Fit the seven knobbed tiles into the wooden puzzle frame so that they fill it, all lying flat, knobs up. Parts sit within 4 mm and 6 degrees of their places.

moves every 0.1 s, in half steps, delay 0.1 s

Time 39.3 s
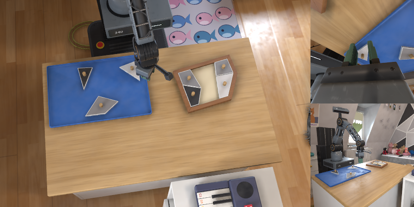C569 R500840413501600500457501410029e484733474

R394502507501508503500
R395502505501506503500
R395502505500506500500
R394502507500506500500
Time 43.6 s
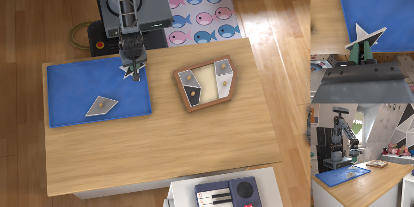C569 R489836421499600500404499472013e478729483

R612504506501534498500
R612504506498534499500
R613504504498534499500
R612504506501534498500
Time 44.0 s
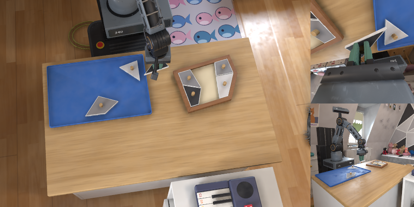C569 R510836422499600500400499494013e486731481

R610504505501536498500
R613504504500536500500
R613506504500534500500
R610508505500534500500
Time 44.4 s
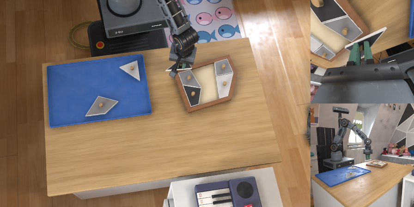C569 R537836423499600500403499524013e496735477

R606512505498534499500
R592524503499534497500
R575534504501532498500
R547536501500524500500
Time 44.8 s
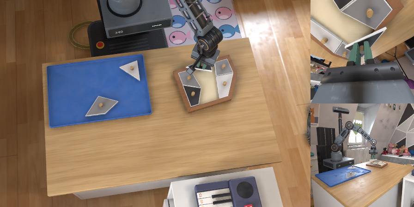C569 R558839424500600500412500548013e508741473

R522534499500514500500
R507526500
R503516499498502499500
hold
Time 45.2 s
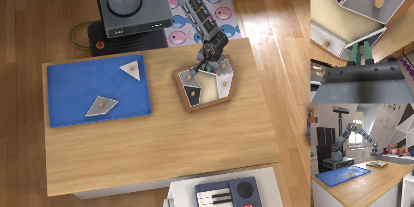C569 R562844424500600500417500556013e513746470

hold
hold
R502506501
R503510502500502500500
R503512502
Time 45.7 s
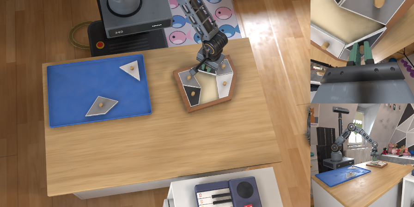C569 R562845424500600500417500556013e513746470

R503512499
R501512498
R503512499
R503510502
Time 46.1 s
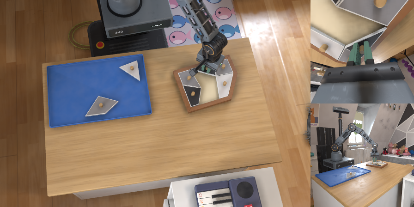C569 R562848424500600500418500557013e514747470

R502508504
hold
R502504501500500500516
hold
R502504501
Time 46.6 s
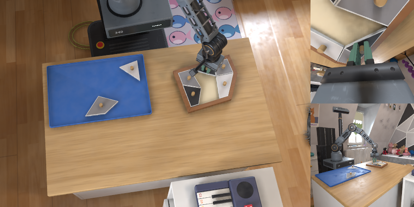C569 R562849425500600500418501557013e514747470

hold
hold
hold
hold
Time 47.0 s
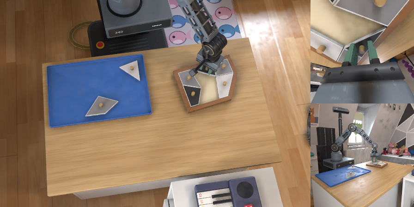C569 R562849425500600500418500557029e514747470

hold
R503490499
R500476500
R478466501500508500500
R451466500502516501500
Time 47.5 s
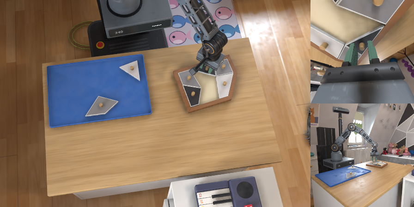C569 R561845425500600500418501557029e513746470

R423474499502522501500
R403486501500524500500
R396496501500524500500
R391500501501524503500
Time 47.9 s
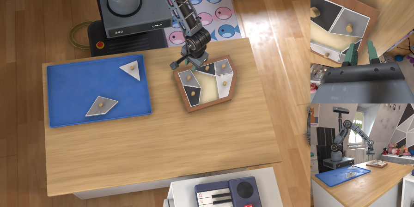C569 R543840425501600500429501570029e503738474

R391502501501524503500
R391502501499524502500
R391504501499524502500
R391504501502524501500
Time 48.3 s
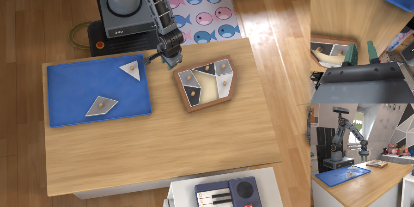C569 R521839425500600500441500580029e491733478

R392504499502524501500
R394504500499524502500
R405508502499524502500
R422514501501524503500
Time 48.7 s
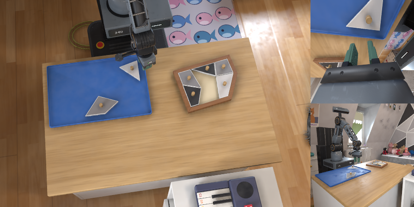C569 R495840425501600500458500591029e482730482

R446520499501518503500
R468522499499510502500
R486516500499504502500
hold
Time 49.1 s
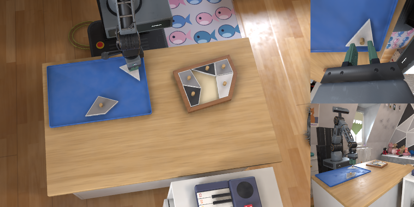C569 R483844425500600500469500595029e478730481

hold
R503502499
R503504499
R503516499
R504528498
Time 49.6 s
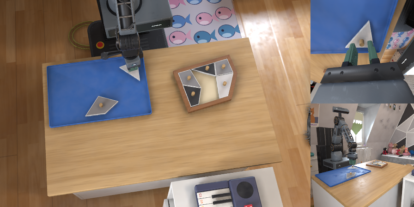C569 R483844425500600500469500595029e478730480

R503532499
R503528499500500500471
R502518501
R503510499
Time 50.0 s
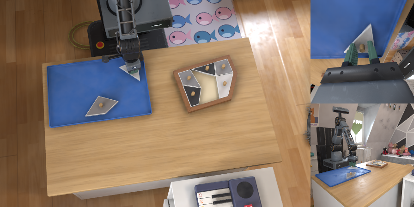C569 R483850425500600500469500595029e479732475

hold
hold
hold
hold
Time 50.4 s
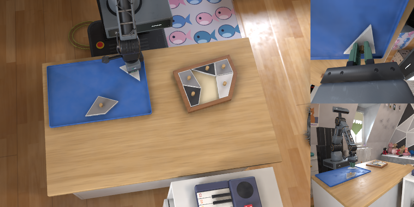C569 R483851425500600500469500595013e479733474

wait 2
R502490501
R503476502500498500500
R507464500500480500500
R515460498500462500500
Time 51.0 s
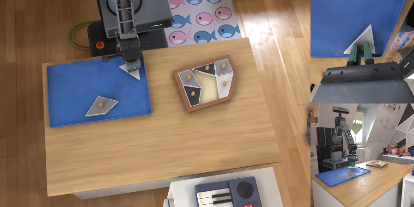C569 R483848425500600500469500595013e478732477

R525462497500450500500
R534468495500442500500
R542478493500440500500
R546486494502440501500
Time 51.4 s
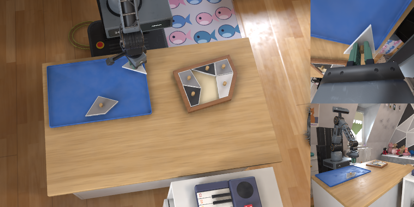C569 R488839424500600500437500578013e479729483

R548490495502440501500
R548494495501440498500
R549496493501440498500
R549500493500440500500
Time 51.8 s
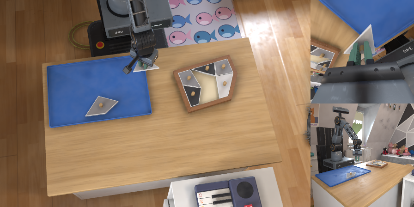C569 R498836423500600500409500541013e482730483

R551502494498440499500
R551502494501440498500
R549502493500440500500
R549504493500440500500
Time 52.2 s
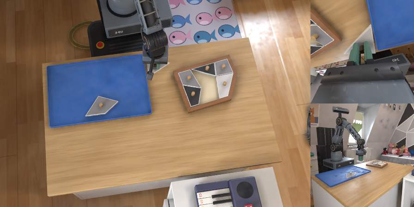C569 R507836422500600500400500502013e485731480

R551502494500440500500
R551502494501440498500
R551502494501440498500
R548502495500440500500
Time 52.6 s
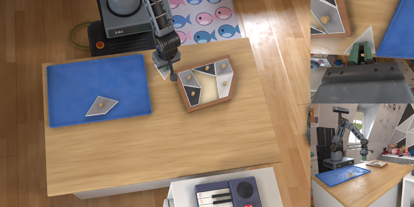C569 R520836420500600500412500452013e490733477

R549502493500440500500
R551502494500440500500
R551502494500440500500
R549502493500442500500
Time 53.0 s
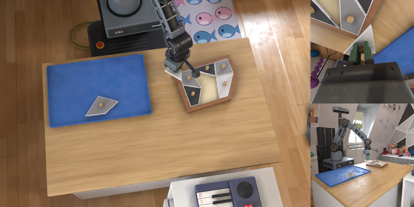C569 R530836418500600500443500418013e495735475

R549504493501440498500
R549504493501440498500
R551504494500440500500
R551506494500440500500
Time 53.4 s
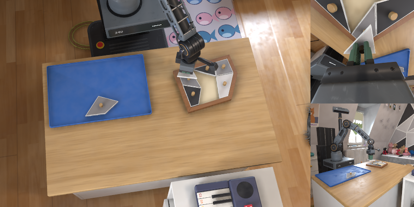C569 R541836417500600500485500401013e500738472

R548510495500440500500
R546514494500440500500
R546520494501440498500
R541526495501444498500
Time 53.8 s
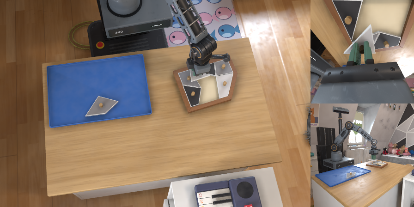C569 R551838416499600500531500405013e506743469

R528530496500460500500
R515530498498476499500
R507524500
R503514499500498500500
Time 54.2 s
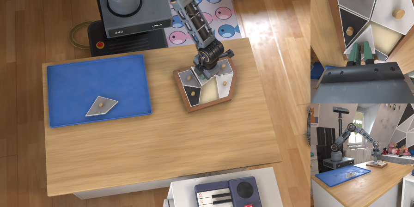C569 R557843415500600500559500419013e511747466

hold
hold
R502502501
hold
hold
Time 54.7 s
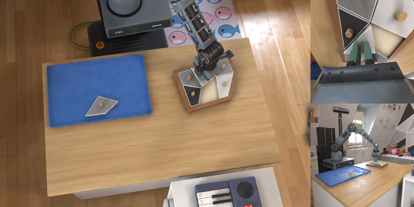C569 R557845415500600500559500420013e512748466

R502506501
R502510501
R502510501
R503510499
R503512499
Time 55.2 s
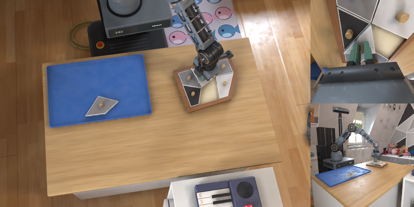C569 R557846415500600500559500420013e512748465

R501512498
R500510500
R501508503
R501506503
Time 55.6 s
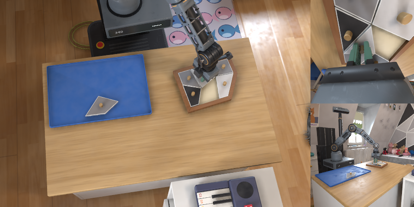C569 R557848415500600500559500420013e512749465

R501506503500500500516
hold
hold
hold
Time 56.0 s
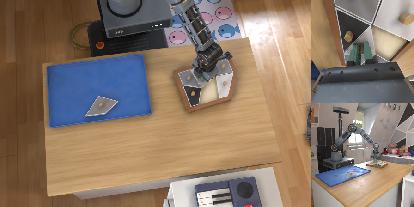C569 R557849415500600500560500420013e512749465

hold
hold
hold
hold
R503490499
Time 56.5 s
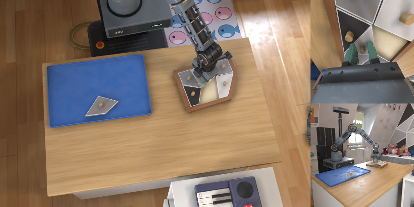C569 R557849415500600500559500420029e512749465

R499478497
R483468494
R462466488500502500500
R437472480500504500500
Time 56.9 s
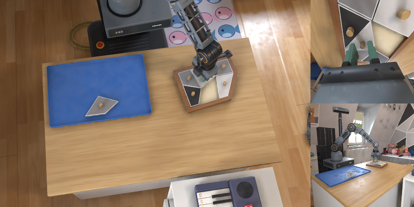C569 R555844415500600500559500420029e510747466

R415484473500506500500
R404494469
R402500467501504503500
R403502470501506503500
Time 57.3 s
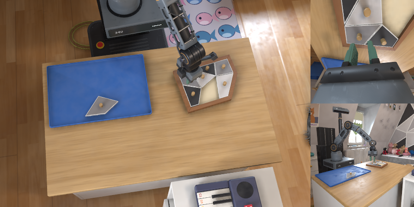C569 R538840409501600500557499418029e501741467

R403504470
R401502469500504500500
R402504467500506500500
R402502467
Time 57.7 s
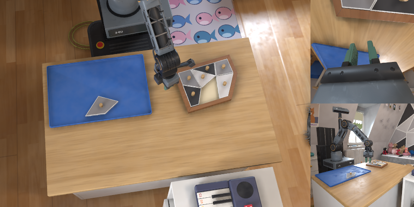C569 R518840403500600500554500416029e491739465

R401502469499504502500
R401502469499506502500
R402502467
R402502467501504503500
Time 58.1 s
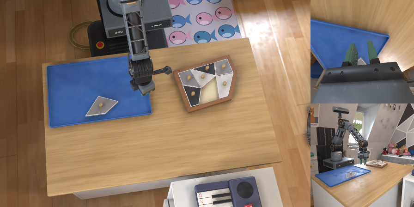C569 R493840395501600500550500414029e483739463

R402504467501506503500
R404506469500506500500
R406506470500504500500
R415508473499504502500
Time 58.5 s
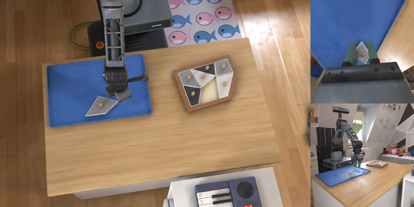C569 R471840388500600500547500412029e474742458

R429512477499504502500
R453518485
R473520490500502500500
R489514495
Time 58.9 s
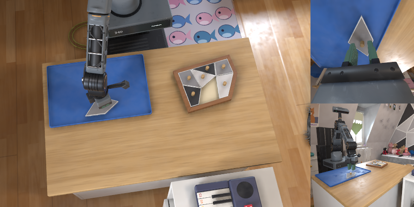C569 R455842383500600500545500411029e467746454

hold
hold
hold
hold
hold
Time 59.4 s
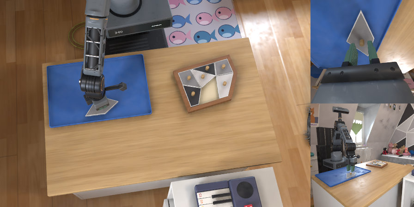C569 R454844383500600500545500410029e466747453

R502516501
R502528501
R502532501
R502528501499500502471
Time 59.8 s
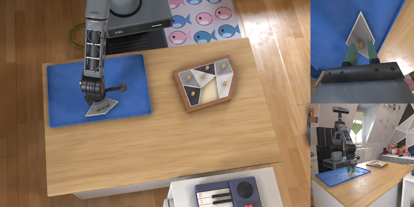C569 R453847383500600500545500410029e466748452

R502518501
R503510499
hold
hold
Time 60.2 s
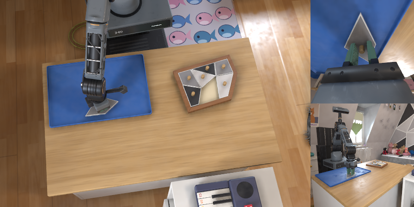C569 R453851383500600500544500410021e466749450

hold
hold
hold
hold
R502490501
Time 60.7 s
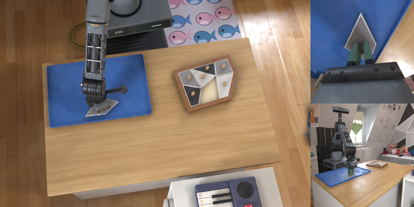C569 R453851383500600500545500410013e466749450

R503476502500504500500
R512460503500520500500
R527448503500538500500
R554450508502550501500
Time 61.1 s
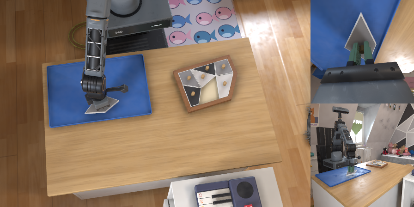C569 R455844383500600500535500406013e467747453

R581460513502558501500
R596478515500560500500
R602492514500560500500
R604500515500560500500
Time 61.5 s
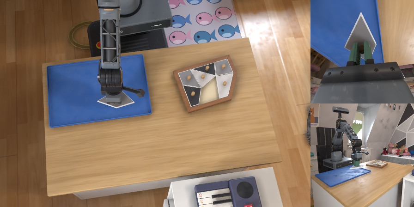C569 R473836386500600500492500400013e474742458

R604500515500562500500
R603502517500562500500
R604504515500560500500
R604502515500562500500
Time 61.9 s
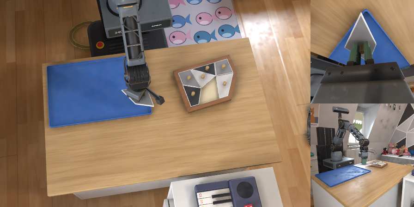C569 R492836389500600500453500412013e482741460

R602502514500562500500
R602502514498560499500
R604502515498560499500
R604502515500562500500
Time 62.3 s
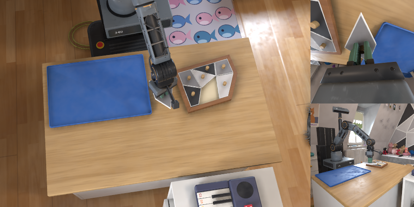C569 R515836392499600500419500441013e492743460

R604502515500562500500
R602504514500562500500
R602504514498562499500
R603506512498560499500
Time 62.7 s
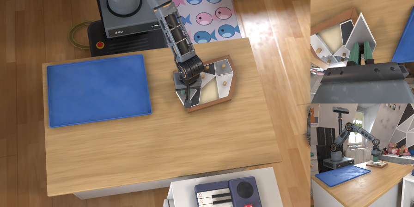C569 R540836395499600500400499490013e502747459

R600510513500560500500
R587522512500562500500
R567532509498558499500
R541534507498542499500
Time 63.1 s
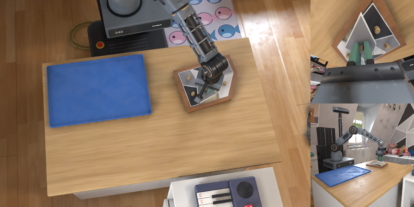C569 R560839398499600500407499535013e512755458

R520532503500524500500
R507524500501512498500
R503514499
hold
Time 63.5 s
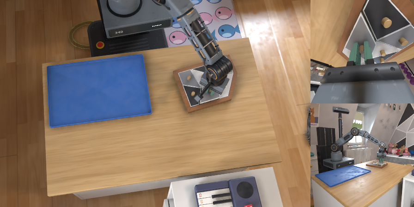C569 R564845399500600501414500551013e516759457

hold
hold
R502506501
R501510503499498502500
R501512503
